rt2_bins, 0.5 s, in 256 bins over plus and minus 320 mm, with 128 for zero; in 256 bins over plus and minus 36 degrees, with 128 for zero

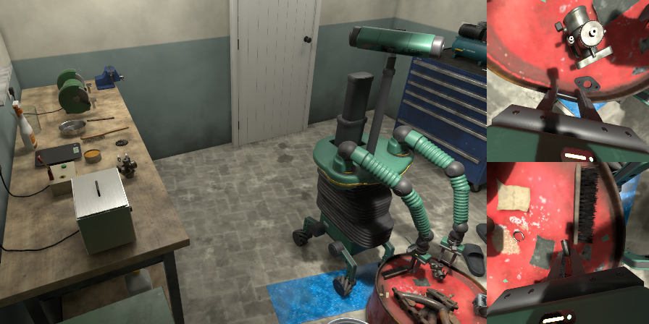R 460 55 41, 1 1 -100, -99 -11 -1, 14. L 503 260 45, 1 0 -100, -93 -36 -1, 45. Base. Camera 1231 -1393 1621, -75 38 -55, 45 89 0

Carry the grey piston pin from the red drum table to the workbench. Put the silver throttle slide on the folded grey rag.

0 128 127 165 127 128 123 255 127 126 165 129 128 125 172 128 128 128
